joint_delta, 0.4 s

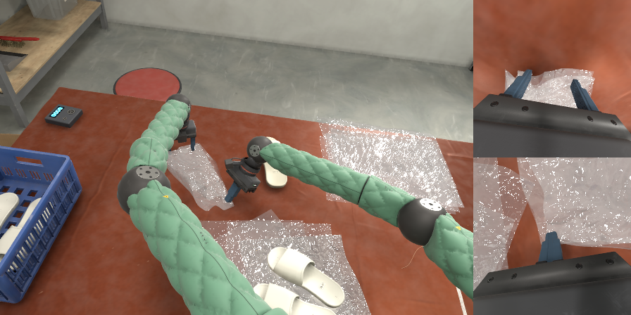R joints 74 -17 -90 45 107 -73 -77, 743 457 17, -37 39 -84, 73 68 0, 0. L joints 83 48 -103 47 99 -73 24, 945 673 13, 1 0 -100, 43 -90 0, 78. Torso joints 490. Camera -11 397 1004, 69 4 -72, 13 -99 7

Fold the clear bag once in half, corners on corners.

R499499498497498500500501 L495489498483494502544503 T499
